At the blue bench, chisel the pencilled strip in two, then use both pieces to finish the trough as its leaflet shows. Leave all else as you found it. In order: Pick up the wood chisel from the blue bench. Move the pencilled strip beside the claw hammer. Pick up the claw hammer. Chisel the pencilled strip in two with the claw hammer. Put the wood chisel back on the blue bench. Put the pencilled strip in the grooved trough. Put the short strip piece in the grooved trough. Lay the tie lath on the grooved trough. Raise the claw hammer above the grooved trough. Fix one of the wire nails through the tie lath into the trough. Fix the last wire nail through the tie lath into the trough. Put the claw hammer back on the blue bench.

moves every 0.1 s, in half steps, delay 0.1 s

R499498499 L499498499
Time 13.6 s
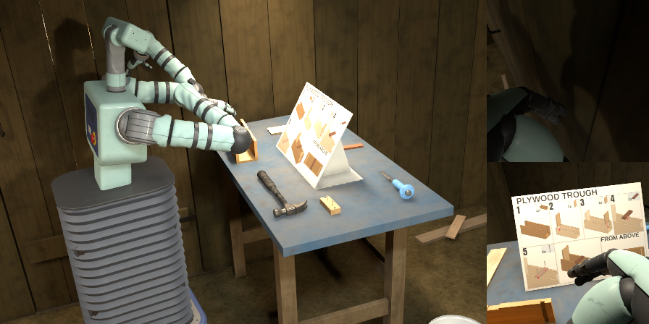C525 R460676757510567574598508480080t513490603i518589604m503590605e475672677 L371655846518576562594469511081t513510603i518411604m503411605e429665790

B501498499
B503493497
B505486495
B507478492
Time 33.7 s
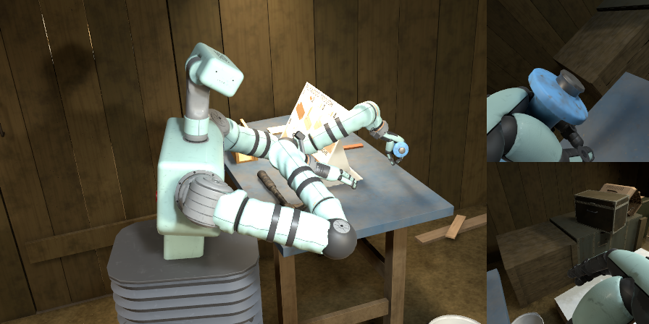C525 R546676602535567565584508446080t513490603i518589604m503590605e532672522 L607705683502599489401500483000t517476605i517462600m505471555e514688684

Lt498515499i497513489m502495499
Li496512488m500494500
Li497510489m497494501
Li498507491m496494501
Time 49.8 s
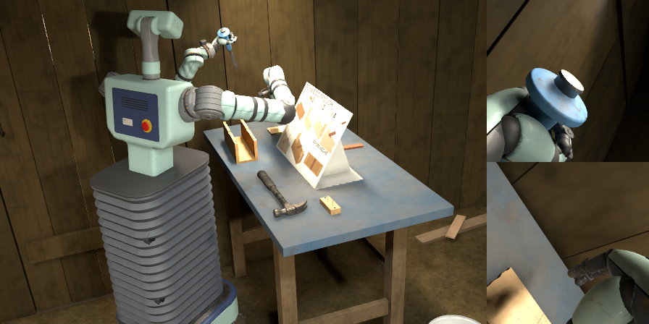C525 R516708842524597506477500597080t513490603i518589604m503590605e516677745 L478626840599499488490541409000t509451591i516473576m505468557e390696834

R514592520
R507556510
R500518500
hold
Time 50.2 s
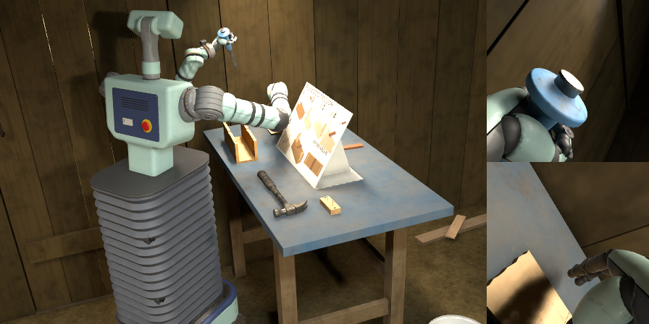C525 R519726847525597506477500597080t513490603i518589604m503590605e510685749 L478626840599499488490541409000t509451591i516473576m505468557e390696834

hold
hold
hold
R497496500
R497496503
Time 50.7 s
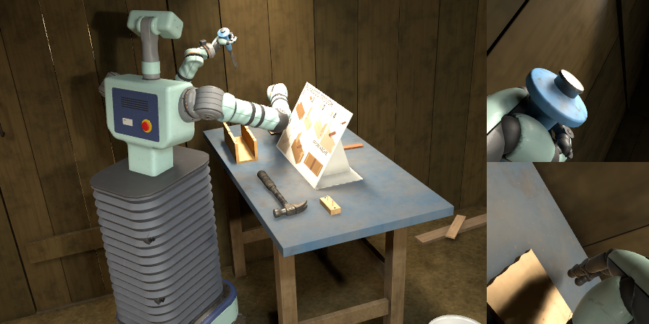C525 R518726847525597506477499597080t513490603i518589604m503590605e510685749 L478626840599499488490541409000t509451591i516473576m505468557e390696834

hold
hold
hold
R497506497
R497516497
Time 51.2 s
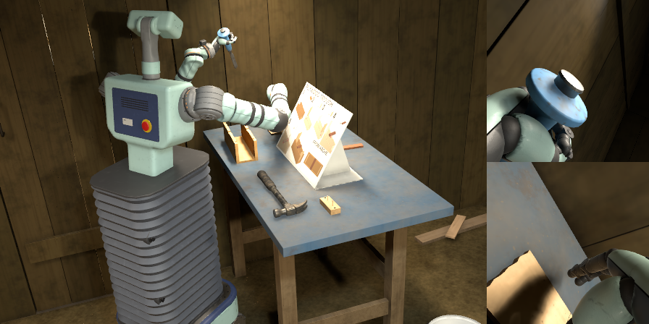C525 R518726847525597506477499597080t513490603i518589604m503590605e510685749 L478626840599499488490541409000t509451591i516473576m505468557e390696834

R499518499
R497518500
R497518500
R499516499
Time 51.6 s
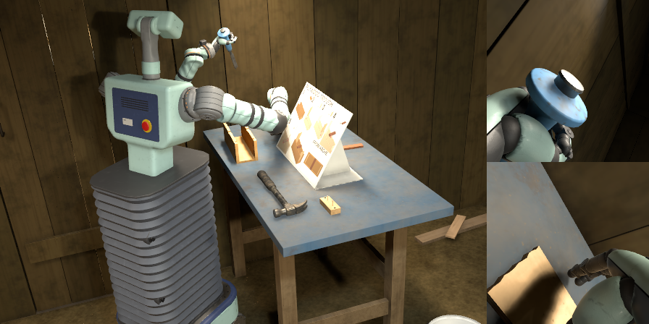C525 R518731847525597506477499597080t513490603i518589604m503590605e509687749 L478626840599499488490541409000t509451591i516473576m505468557e390696834

R497508497
hold
hold
R499496499
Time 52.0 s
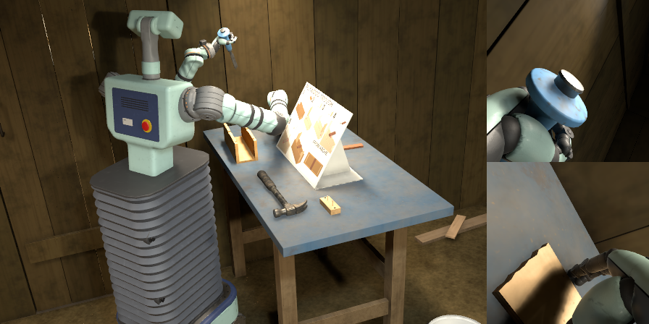C525 R518733847525597506477500597080t513490603i518589604m503590605e508688749 L478626840599499488490541409000t509451591i516473576m505468557e390696834

Rt500502501i500498501m500497500
Rt500508501i500492501m500492500
Rt500511501i500489501m500488500
Rt500512500i500488500m500488500
Rt500504500i500499500m500499500
Rt500516502i500493502m500498501
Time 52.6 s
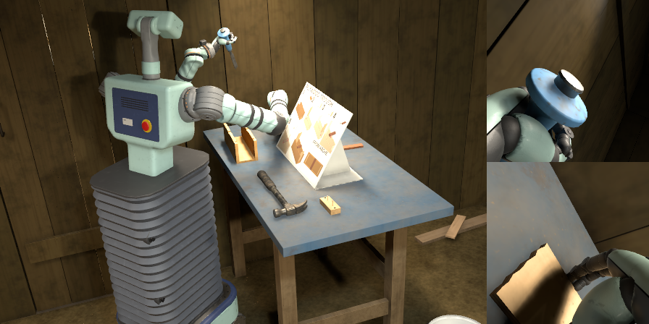C525 R518733847525597506477499597069t513498604i518580605m504580605e508688749 L478626840599499488490541409000t509451591i516473576m505468557e390696834

Rt501528500i499483502m500493500
Rt501534498i499477501m500489500
Rm500488499
Ri500476499m500488499
hold
Rt501533496
hold
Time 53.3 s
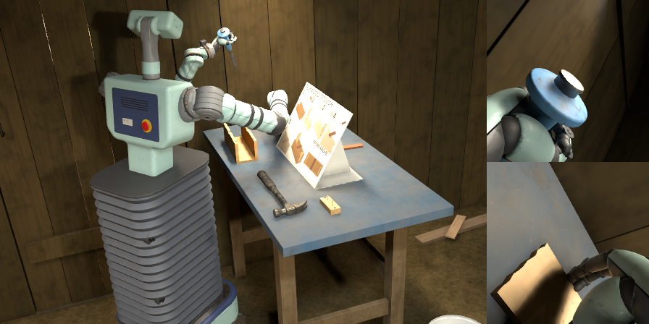C525 R518733847525597507477499597067t513500605i518579606m503580605e508688749 L478626840599499488490541409000t509451591i516473576m505468557e390696834

hold
R499480499
R499464499
R496456499
R496458499t502533497i498477500m501493500
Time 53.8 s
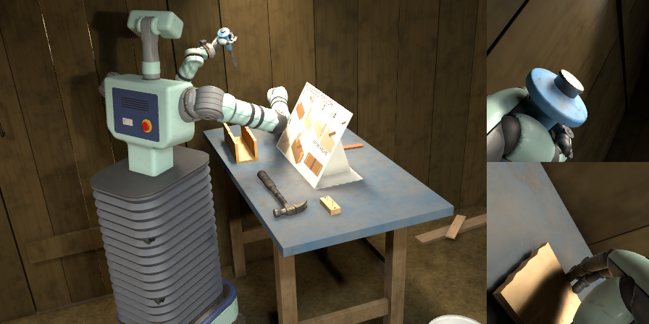C525 R519729847525596507477499597065t512501605i519580606m503577605e509687749 L478626840599499488490541409000t509451591i516473576m505468557e390696834

R499472499
R499488499
hold
hold
R476502493
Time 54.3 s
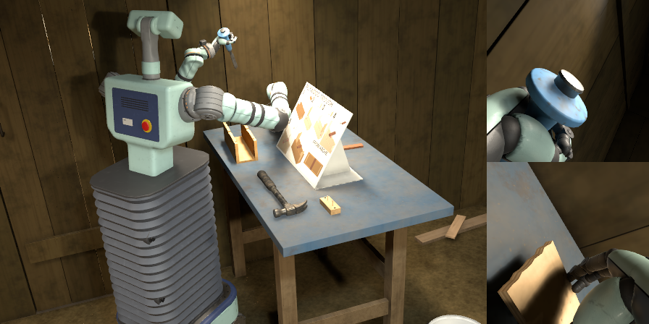C525 R518725848525597506477499597065t512501605i518580606m503578605e510685749 L478626840599499488490541409000t509451591i516473576m505468557e390696834

R454508487
R446510485
R446510485
R448510486
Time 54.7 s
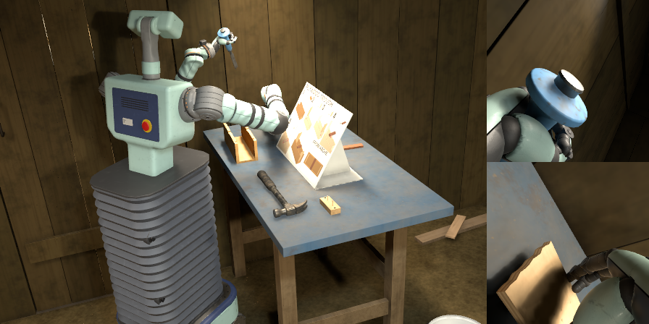C525 R511727846526596507477499597065t512501605i518581606m503578605e510687747 L478626840599499488490541409000t509451591i516473576m505468557e390696834

R452512488
R466512491
R480514494499500501500
R487516496e496504504
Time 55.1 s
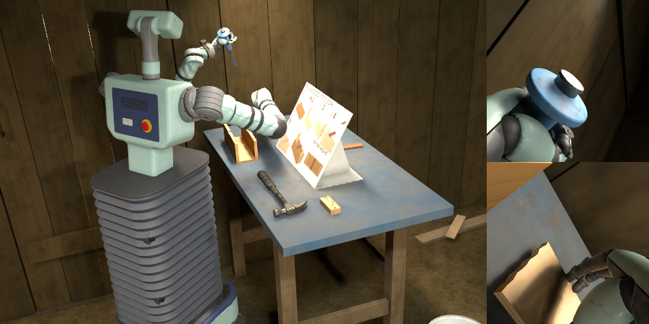C525 R501730843526596507477499597065t512501605i518581606m503578605e508691746 L478626840599499488490541409000t509451591i516473576m505468557e390696834

R489514497
R492506497
hold
hold
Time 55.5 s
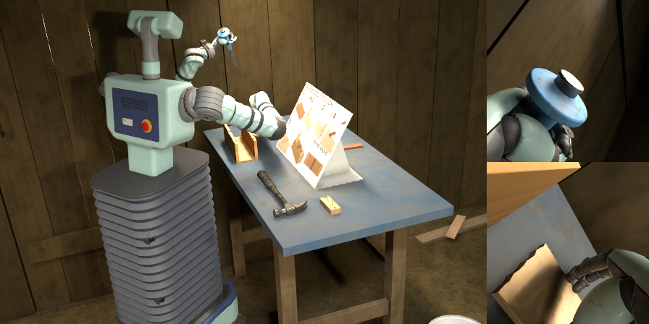C525 R499733843525596507477499597065t512501605i518581606m503578605e508692746 L478626840599499488490541409000t509451591i516473576m505468557e390696834

hold
Rt501516500i499488501m501496500
Rt500501500i500501500m500500501
Rt500499500m500501500
Rt500499500i500501500m500502500
Rt500499500i500501500m500503500
Rt500498500i500502500m501504500
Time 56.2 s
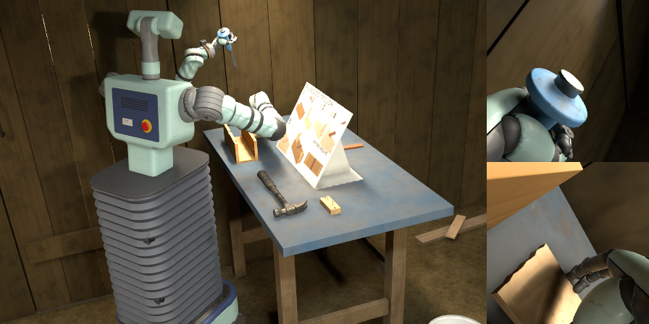C525 R499733843525597507477499597069t512499605i518583605m502578605e508692746 L478626840599499488490541409000t509451591i516473576m505468557e390696834

Rt500492499i500506499m501512500
Rm502514500
Rt501494499m501512500
Rm500503500
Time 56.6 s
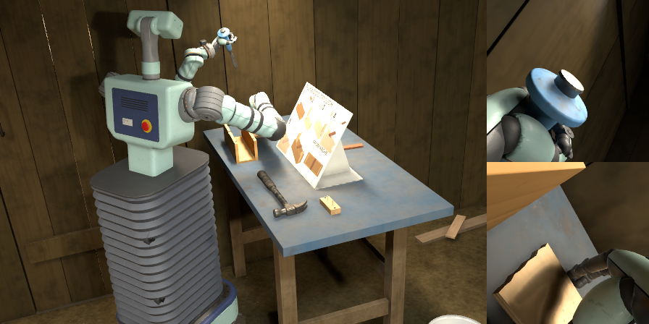C525 R499733843525597506477500597080t512492604i518589604m503588605e507692746 L478626840599499488490541409000t509451591i516473576m505468557e390696834

Rm500498501
Rt500499500
hold
Rm500499500
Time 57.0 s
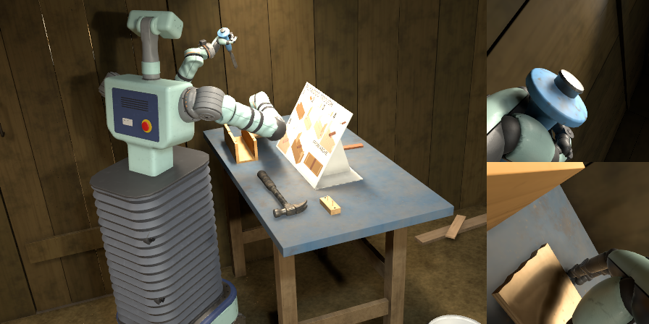C525 R499733843525597506477500597080t513490603i518589604m503590605e508692746 L478626840599499488490541409000t509451591i516473576m505468557e390696834

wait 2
R524492505500500506500
R551488512498500510500
R556490512497500514500
R554494512497500520500
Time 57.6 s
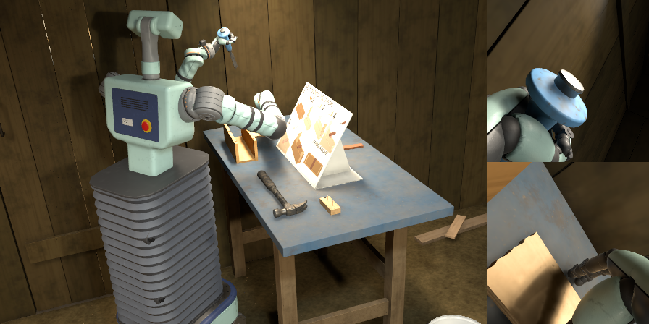C525 R505732844521598505477500597080t513489603i518589604m503590605e508690747 L478626840599499488490541409000t509451591i516473576m505468557e390696834

R551498512497500520500
R548498512497498517500
R531502506498500510500
R508506500500500503500
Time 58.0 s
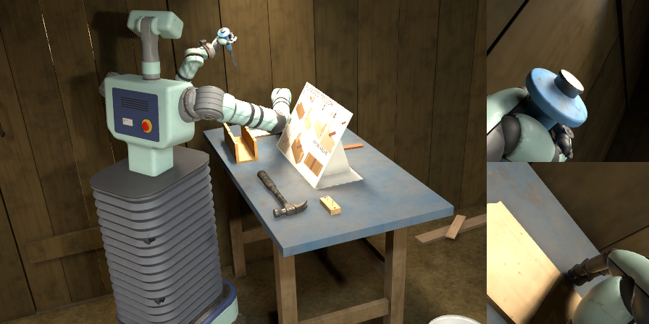C525 R516732847507600503476499597080t513489603i518589604m503590605e508686752 L478626840599499488490541409000t509451591i516473576m505468557e390696834

hold
hold
hold
Rt500507501i500497501m500497500
Rt500513501i500492501m500492500
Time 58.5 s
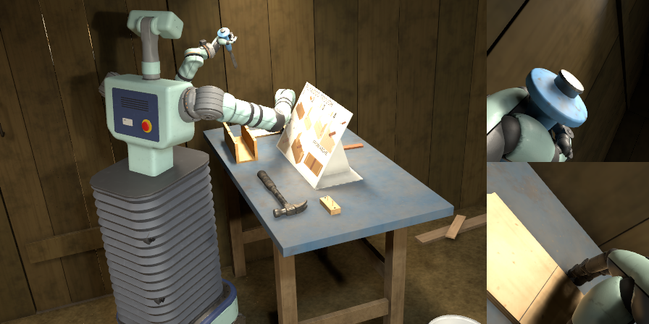C525 R517734847505600503476499597080t513490603i518589604m503589605e507686753 L478626840599499488490541409000t509451591i516473576m505468557e390696834

Rt500515501i500489501m500488500
Rt500506500i500488500m500488500
Rt500502500i500500501m500501500
Rt500512501i500496501m500499500
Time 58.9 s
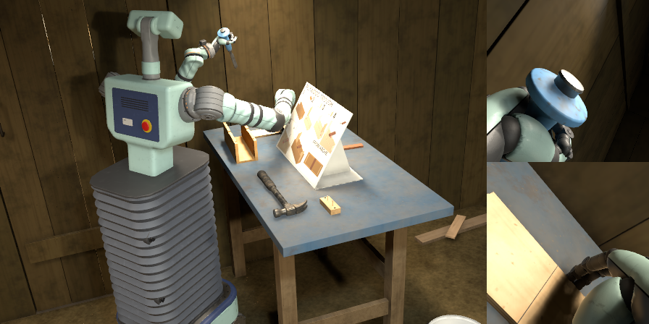C525 R517734847505600503476499597069t513498604i518580605m503580605e507686753 L478626840599499488490541409000t509451591i516473576m505468557e390696834

Rt501523500i500489501m500497500
Rt501528499i499483501m500492500
hold
R497498500t501527498i499483501m500491500
R497498500501500501500
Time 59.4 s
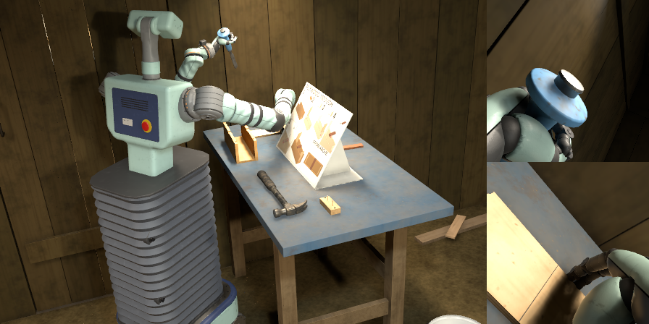C525 R517734847505600502477499597068t513501605i518581606m503581605e507686753 L478626840599499488490541409000t509451591i516473576m505468557e390696834

hold
hold
hold
R499478499
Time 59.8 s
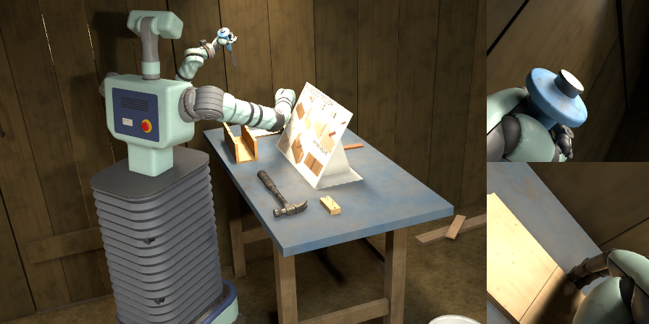C525 R517734847505600503477499597067t512501605i517581606m503581605e507686753 L478626840599499488490541409000t509451591i516473576m505468557e390696834

R499460499
R497450497
R497452497
R497468497
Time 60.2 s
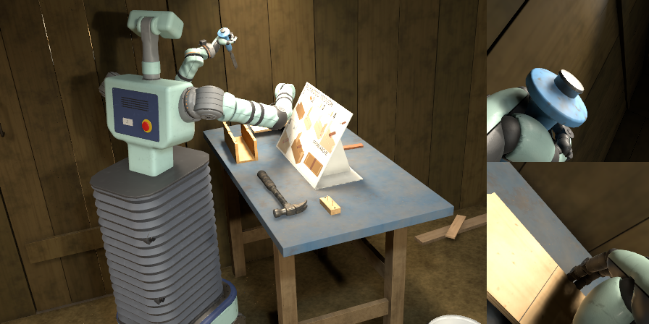C525 R518726847505600503477498597067t512501605i517581606m503581605e509684752 L478626840599499488490541409000t509451591i516473576m505468557e390696834

R496486499
hold
hold
R486454494500492500500
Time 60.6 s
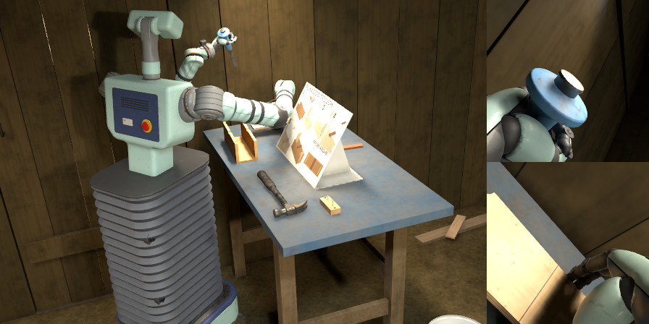C525 R517724847505600503477498597067t512501605i517581606m503581605e510682752 L478626840599499488490541409000t509451591i516473576m505468557e390696834

R473412487500484500500
R466408477500478500500
R465426473500476500500
R469448474499472499500
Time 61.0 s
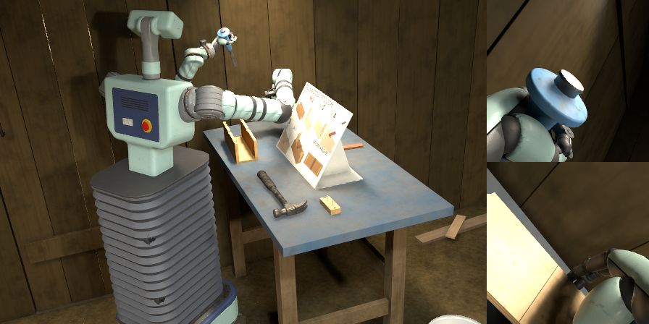C525 R512709844505600504465498594067t512501605i517581606m503581605e514677750 L478626840599499488490541409000t509451591i516473576m505468557e390696834

R475470474499466499500
R476482473499462501500
R476486470499462501500
R475488469499464499500
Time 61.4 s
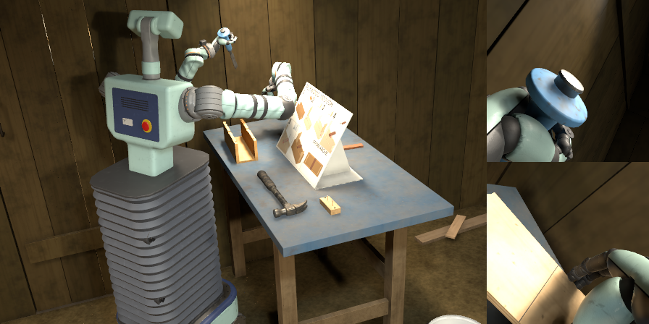C525 R507703839504600504442499581067t512501605i517581606m503581605e516673748 L478626840599499488490541409000t509451591i516473576m505468557e390696834

R474490467499464499500
R474492464497464500500
R476492464497462500500
R476492464500462500500
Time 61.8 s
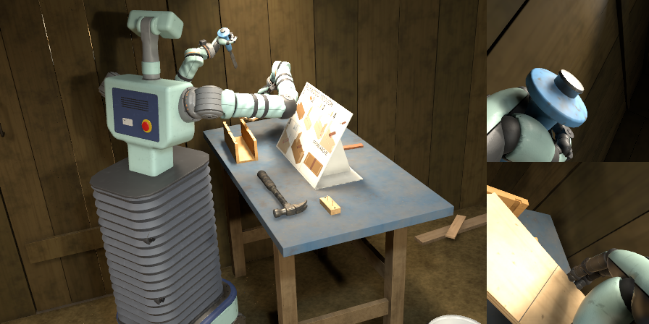C525 R502702832504600505422500563067t512501605i517581606m503581605e518671746 L478626840599499488490541409000t509451591i516473576m505468557e390696834

R478494463500464500500
R479496459497464500500
R481496454497464500500
R482496453500464500500
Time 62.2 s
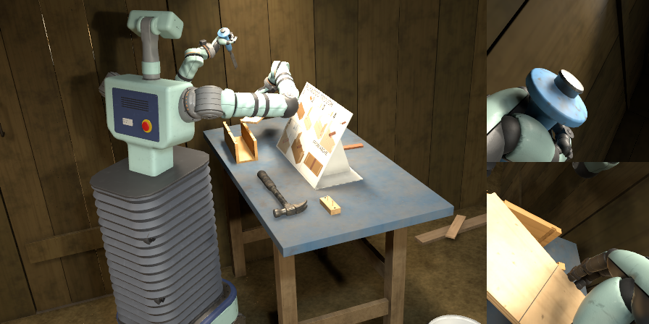C525 R498701824503600505408501539067t512501605i517581606m503581605e520669743 L478626840599499488490541409000t509451591i516473576m505468557e390696834

R484498452499462501500
R487498452499462501500
R487498452499464501500
R488500450497464500500
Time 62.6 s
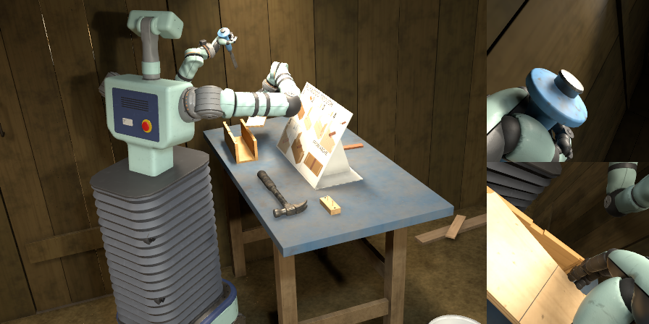C525 R495701814501600506401500513067t512501605i517581606m503581605e522667740 L478626840599499488490541409000t509451591i516473576m505468557e390696834

R488500450499462499500
R487498452500464500500t503527498m500491500
R487498452499464501500
R488498450497462500500
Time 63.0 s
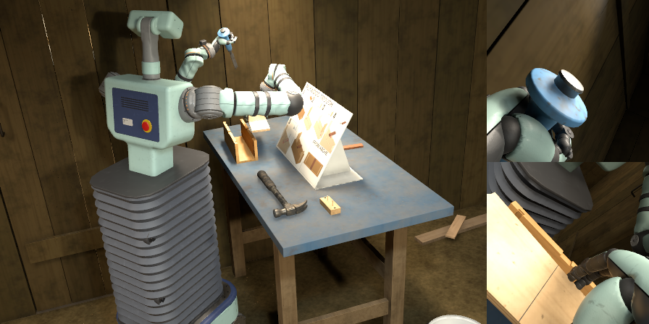C525 R492702803500600507401501485067t513501605i517581606m503581605e524664736 L478626840599499488490541409000t509451591i516473576m505468557e390696834

R488498453500466500500
R489498472500480500500
R496496490497492500500t500527498
hold
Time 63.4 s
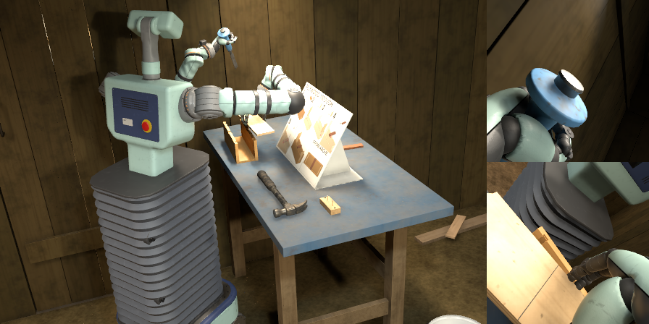C525 R490702796499600506406501466067t514501605i517581606m503581605e525662733 L478626840599499488490541409000t509451591i516473576m505468557e390696834

R497498500
hold
hold
hold
R494496497
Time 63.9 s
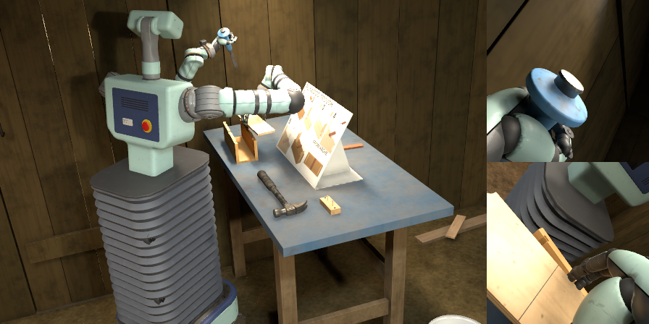C525 R491702796499600505406500466067t513501605i517581606m503581605e525662733 L478626840599499488490541409000t509451591i516473576m505468557e390696834

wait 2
R499496499
hold
B499498499
B495491496
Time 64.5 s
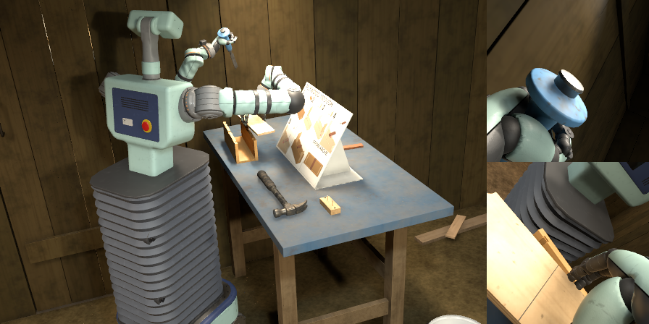C525 R490702796499600505406500466067t513501605i517581606m503581605e525662733 L478626840599499488490541409000t509451591i516473576m505468557e390696834

Rt499527498i500483501 B488480492
B482470488
B478462485
B473455482
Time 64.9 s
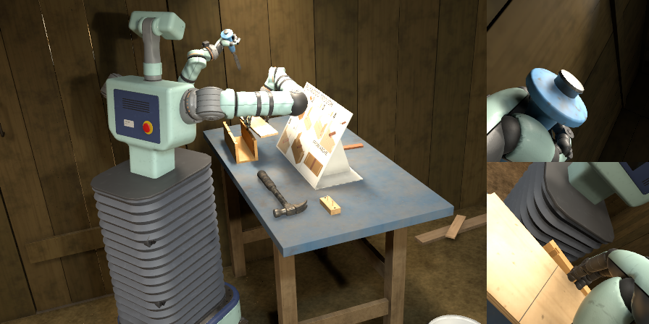C525 R495702786499600505405501468067t512501605i518581606m503581605e528662721 L483626831599498486488540409000t509451591i516473576m505468557e396696826

B469449479
B468446478
Rt502527498 B468445478
B467446478
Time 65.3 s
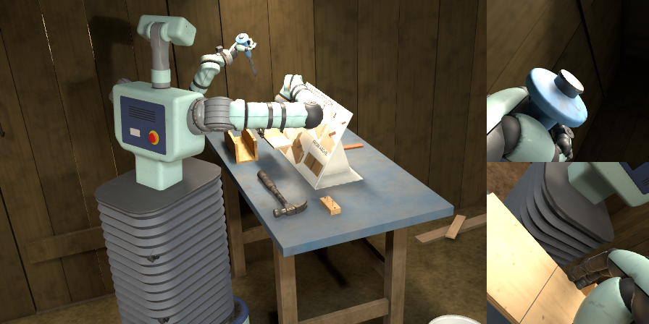C525 R508702755499600505404501474067t511501605i518581606m503582605e537662690 L500626800598499480482541411000t509451591i516473576m505468557e411696802

B468449479
B472453480
B476459483
B481468487
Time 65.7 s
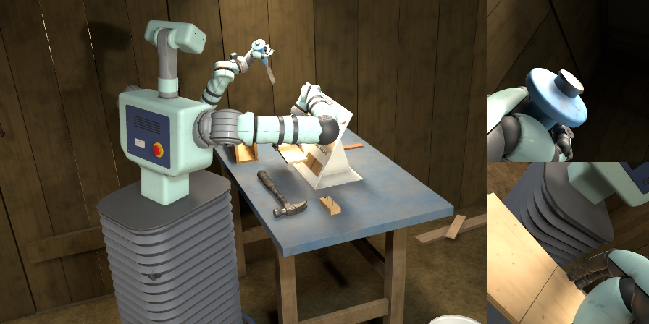C525 R519702723499600506402500480067t512501605i518581606m503581605e544662657 L514626768596499474476541412000t509451591i516473576m505468557e425696777

B486477491
Rt503527498 B492487495
hold
hold
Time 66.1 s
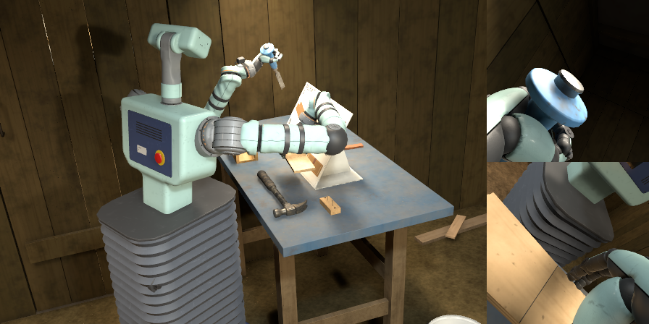C525 R524702708499600506401500483067t512501605i518581606m503581605e547662642 L520626753596499471474541413000t509451591i516473576m505468557e431696765

hold
hold
hold
hold
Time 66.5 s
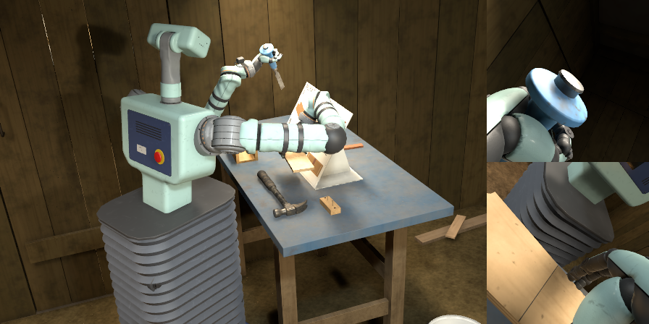C525 R524702709500600505401500483067t513501605i518581606m503581605e547662641 L520626755596499471474541412000t509451591i516473576m505468557e432696764

hold
hold
R488536514500494497500
R483576525501488496500
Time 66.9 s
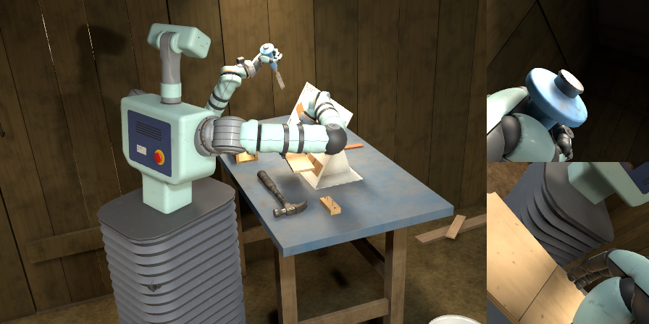C525 R524702708499600506401500483067t513501605i518581606m503581605e547662641 L520626754596499471474541413000t509451591i516473576m505468557e432696764

R480588528503486494500
R480584528503488492500
R484568521503490494500
R490546510
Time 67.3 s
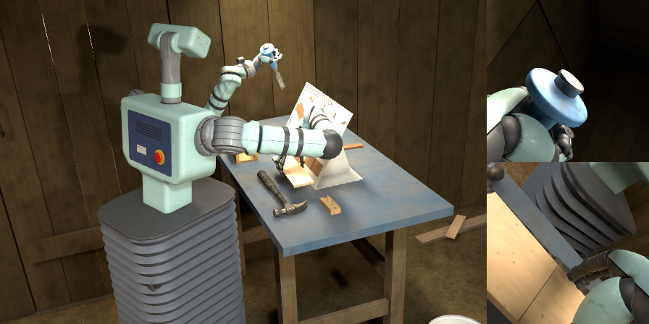C525 R521721714503600506404504474067t513501605i518581606m503581605e544670649 L520626754596499471474541413000t509451591i516473576m505468557e432696764

R494530503501498499500
R497524500
R499522499
R497520500
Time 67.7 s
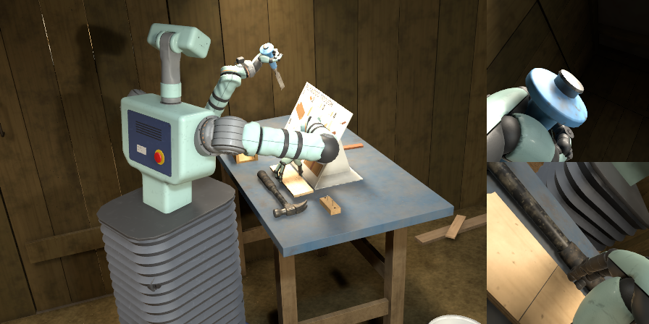C525 R520730716503600507404505471067t513501605i518581606m503581605e542674651 L520626754596499471474541413000t509451591i516473576m505468557e432696764

R497510500
hold
hold
hold
hold
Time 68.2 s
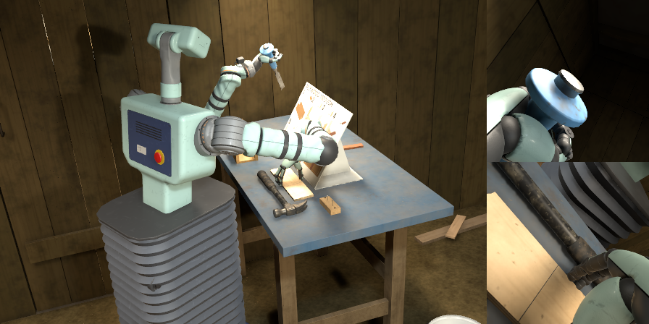C525 R520733716503600507404505471067t513501605i518581606m503581605e542676651 L520626754596499471474541413000t509451591i516473576m505468557e432696764

R499496499
hold
R499496499
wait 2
Rt500514500i500491501m500495500
Rt500501500i500499500m500499500
Rt500499500i500501500m500501500
Rt500499500i500502500m500502500
Rt500499500i500502500m500503500
Rt500498500i500502500m500503500
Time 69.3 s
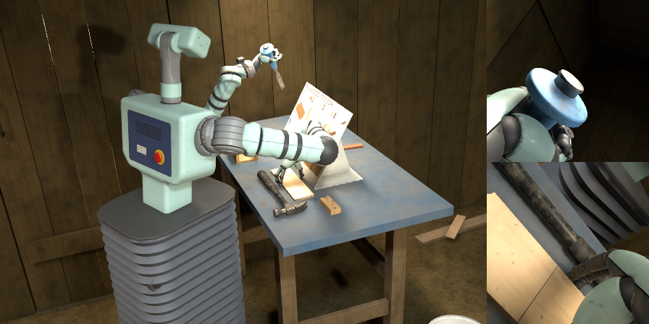C525 R520733716503600507404505471071t513499604i518583605m503583605e542676651 L520626754596499471474541413000t509451591i516473576m505468557e432696764

Rt500493499i500504499m500505500
Rt500494500m500502500
Ri500501500m500501500
hold
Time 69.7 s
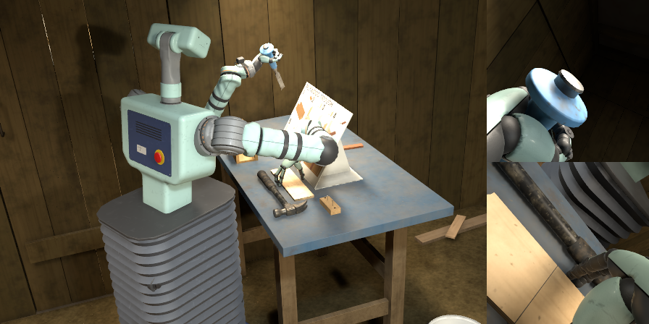C525 R520733716503600507404505471080t513493604i518587605m503587605e542675651 L520626754596499471474541413000t509451591i516473576m505468557e432696764

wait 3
Ri500501500
hold
hold
R492466497
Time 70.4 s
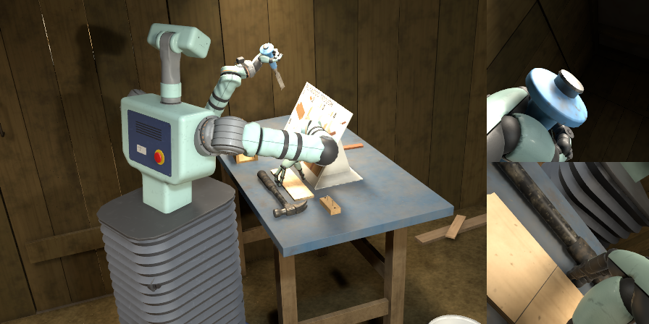C525 R520733716503600507404505471080t513492604i518586605m503587605e542676651 L520626754596499471474541413000t509451591i516473576m505468557e432696764

R482438498
R463442502496500501500
R443456508491500503500
R433464512490500504500
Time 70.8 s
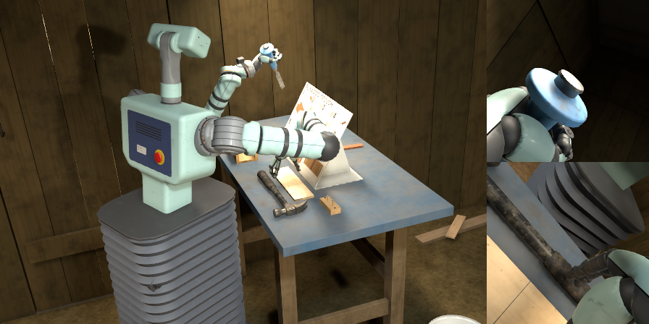C525 R514723716503600505404504471080t513492604i518586605m503587605e543672651 L520626754596499471474541413000t509451591i516473576m505468557e432696764

R433472512490502507500
R459482506
R484492501499500501500
hold
